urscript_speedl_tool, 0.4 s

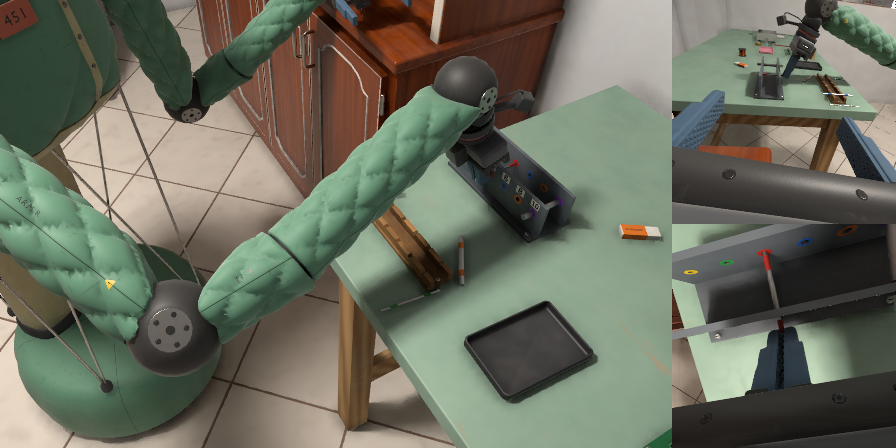R 244 673 726, 30 94 17, 48 0 -88, 3. L 91 574 1102, 41 7 -91, -91 12 -40, 110. Camera 1526, 0 74 67, 100 0 0

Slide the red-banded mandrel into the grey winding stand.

speedl(in_tool([0.015, 0.000, 0.006, 0.00, 0.00, 0.00]), a=5) # right
rq_move(215) # right
speedl(in_tool([0.001, 0.001, 0.000, 0.00, 0.00, 0.00]), a=5) # left
rq_move(0) # left
